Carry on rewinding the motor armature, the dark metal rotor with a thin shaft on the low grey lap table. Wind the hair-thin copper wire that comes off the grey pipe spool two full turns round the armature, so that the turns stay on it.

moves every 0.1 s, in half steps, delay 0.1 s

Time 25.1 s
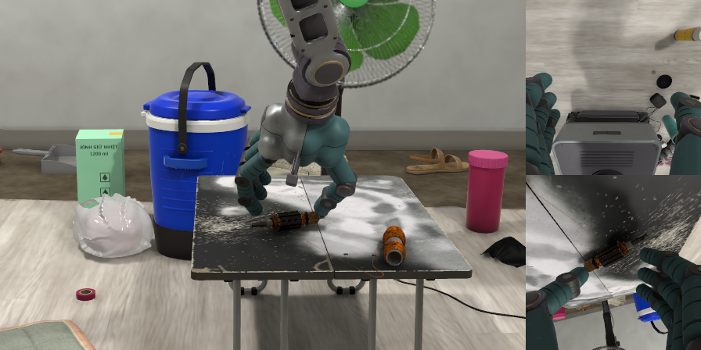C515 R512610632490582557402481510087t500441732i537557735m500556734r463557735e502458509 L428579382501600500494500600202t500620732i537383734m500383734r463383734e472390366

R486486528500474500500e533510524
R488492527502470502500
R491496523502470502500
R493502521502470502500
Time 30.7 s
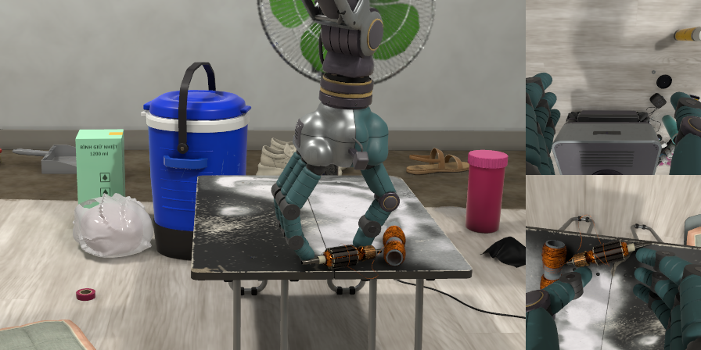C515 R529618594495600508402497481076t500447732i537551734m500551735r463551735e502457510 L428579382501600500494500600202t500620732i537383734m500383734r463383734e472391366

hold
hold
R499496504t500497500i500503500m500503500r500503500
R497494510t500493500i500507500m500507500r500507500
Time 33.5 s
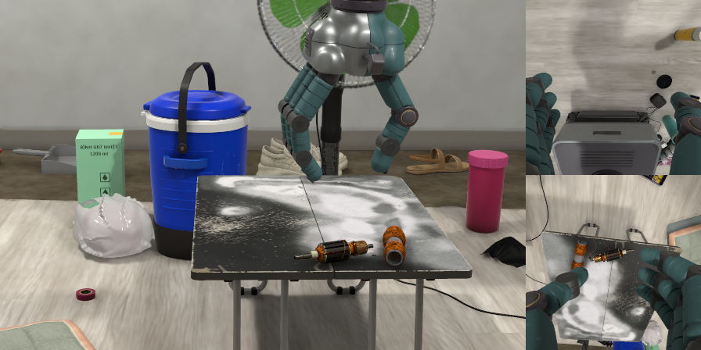C515 R532580582496600507402497481089t500440732i537557734m500557735r463557735e485428502 L428579382501600500494500600202t500620732i537383734m500383734r463383734e472390366

R499512506498522502500t500508500i500492500m500491500r500491500
R497520510496534501500t500512500i500488500m500488500r500488500e513518512
R496524512496542501500t500512500i500488500m500487500r500488500e515524512
R493526509498546502500t500512500i500488500m500487500r500487500
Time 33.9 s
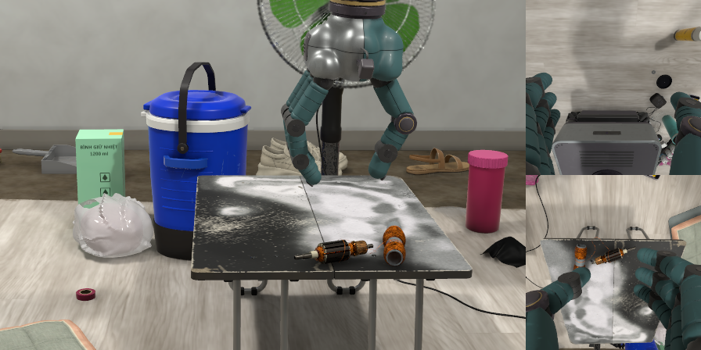C515 R531583583497600506400497496076t500446732i537550734m500550735r463550735e486429504 L428579382501600500494500600202t500620732i537383734m500383734r463383734e472390366

R497526510498548502500t500511500i500490500m500494500r500494500
R497524510498548502500t500505500i500495500m500495500r500494500
R497524508498548502500t500499500i500501500m500499500r500499500
R497526508498548502500t500503499i500499500m500496499r500496499e517524512
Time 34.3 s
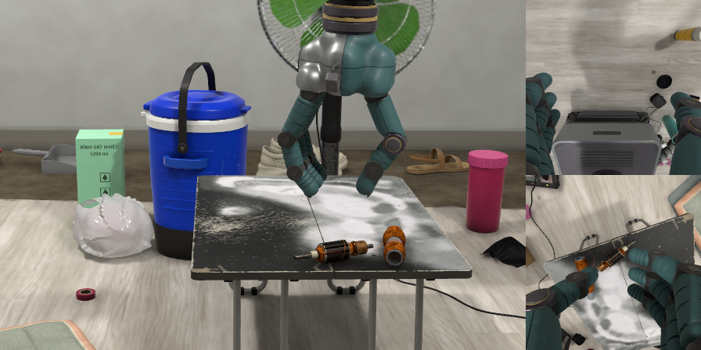C515 R530590585498600504405497531052t500459732i537538734m500539735r463539735e490433507 L428579382501600500494500600202t500620732i537383734m500383734r463383734e472390366

R499526508498548502500t500502500m500498500r500499500e517530510
R497528506498546502500t500504499m500497499r500498499e519532512
R497530506498546502500t500508498i500496499m500496499r500496499e519532511
R497536506498548502500t500500501i500499500m500501500r500500501
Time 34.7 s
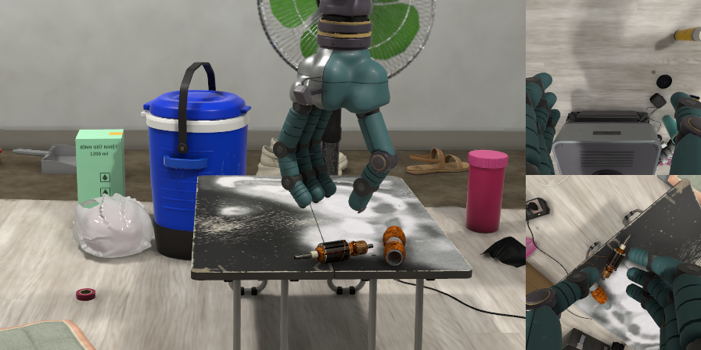C515 R530596587499600502422498562048t500460731i537537734m500536735r463537734e493438509 L428579382501600500494500600202t500620732i537383734m500383734r463383734e472390366

R497538506498546502500t500501500i500499500m500499500r500499500
R499540506500540500500t500497502i500501501m500502501r500502501
R497536506500534500500t500498501r500501500
R498530504502524500500
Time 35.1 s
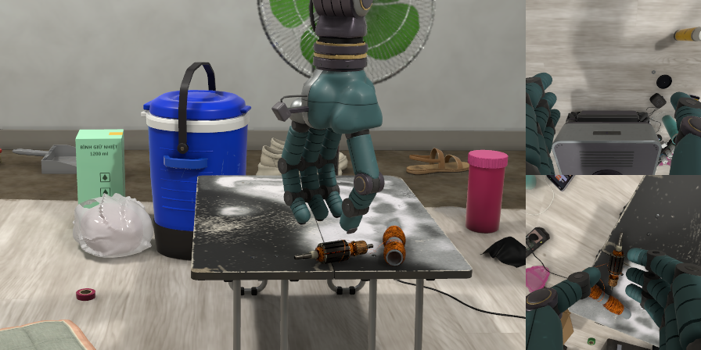C515 R529605588500600499446501584045t500462731i537536734m500535734r463536734e497445512 L428579382501600500494500600202t500620732i537383734m500383734r463383734e472390366

R500522500502514502500
R500510500
hold
hold
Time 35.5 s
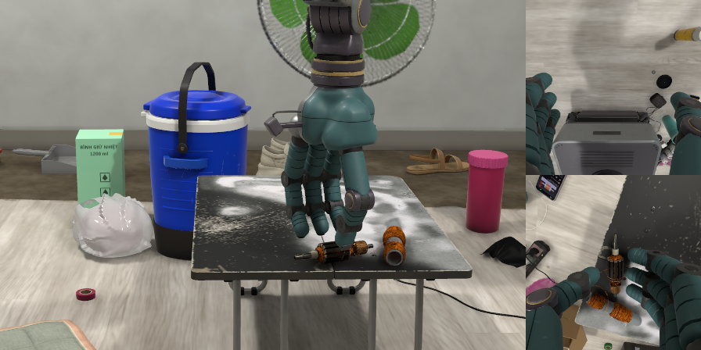C515 R529611589500600499458501591047t500461732i537537735m500536735r463537735e500449512 L428579382501600500494500600202t500620732i537383734m500383734r463383734e472390366

hold
R500498498
R500504500
R500508500500502500500
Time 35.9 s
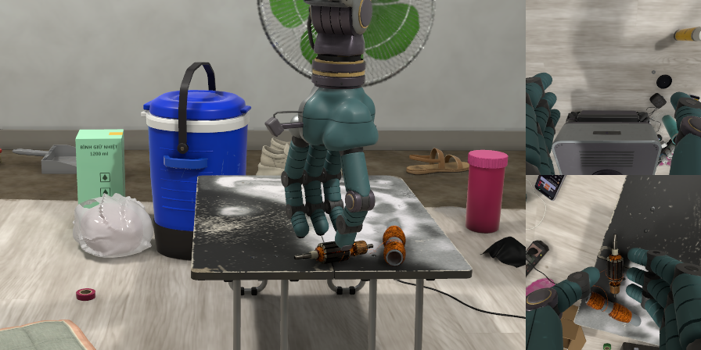C515 R528611589500600500457500590047t500461732i537537735m500536735r463537735e500449512 L428579382501600500494500600202t500620732i537383734m500383734r463383734e472391366

R500508498
R500506498
R498506498
R500508500
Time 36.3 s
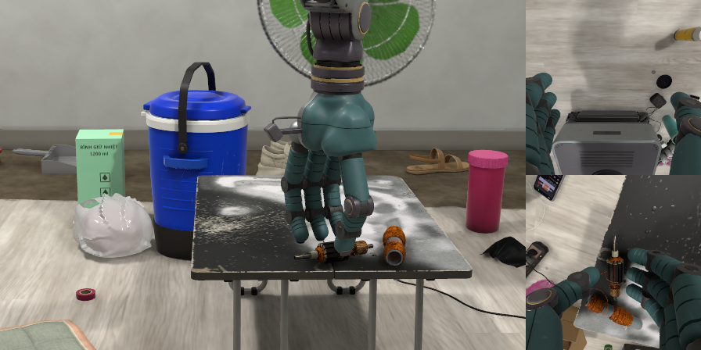C515 R528613589500600499458501591047t500461732i537537735m500536735r463537735e501451513 L428579382501600500494500600202t500620732i537383734m500383734r463383734e472391366

R500508500
R502506500
R500506498
R500506498
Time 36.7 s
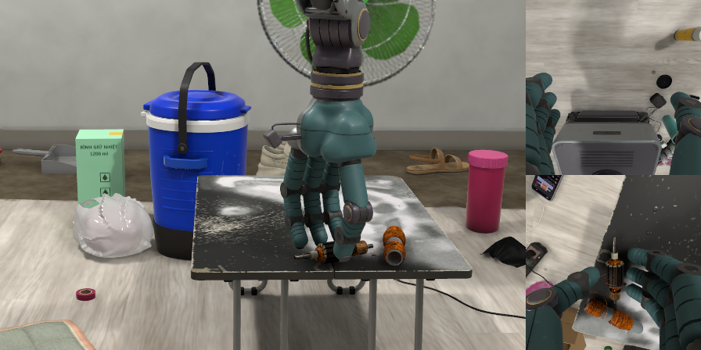C515 R528616589500600499458501591047t500461732i537537735m500536735r463537735e502453513 L428579382501600500494500600202t500620732i537383734m500383734r463383734e472390366

R500506500
R502506500
R502508498
R502508498
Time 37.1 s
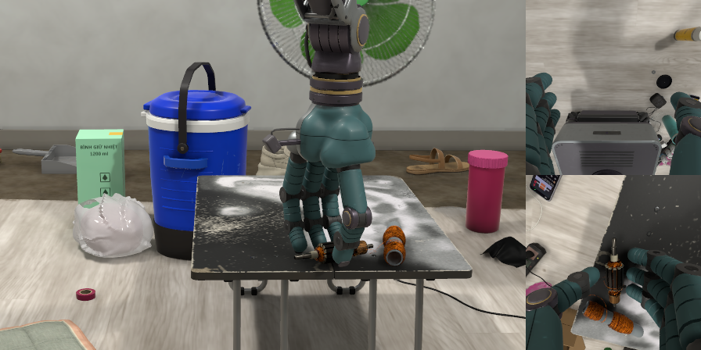C515 R528618589500600499458501591047t500461732i537537735m500536735r463537735e503455513 L428579382501600500494500600202t500620732i537383734m500383734r463383734e472390366

R502506500
R502504500
R500506498
R500496498
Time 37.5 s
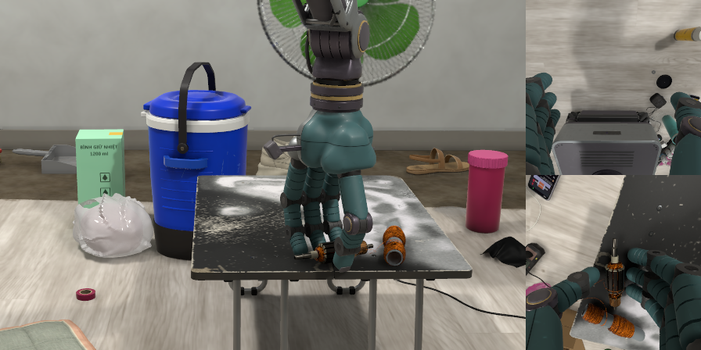C515 R528620589500600499458500591047t500461732i537537735m500536735r463537735e504456513 L428579382501600500494500600202t500620732i537383734m500383734r463383734e472390366

Rm500501500
hold
hold
hold
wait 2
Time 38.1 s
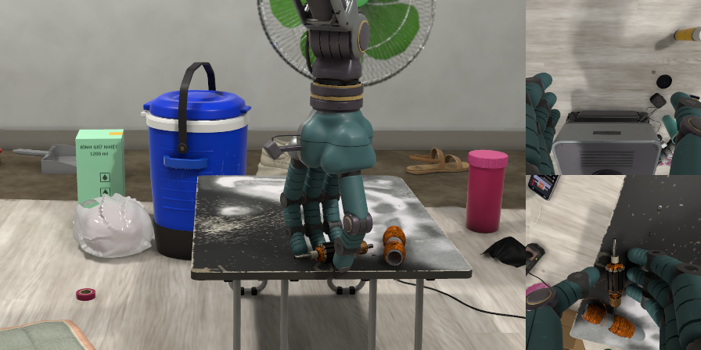C515 R528620589500600500458500591048t500460732i537537735m500537735r463537735e504456513 L428579382501600500494500600202t500620732i537383734m500383734r463383734e472391366

hold
R500494500
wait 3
Rt500506500i500494500m500494500r500494500
Rt500512500i500488500m500488500r500489500
Rt500513500i500487500m500488500r500488500
Rt500502499i500499499m500499499r500500499
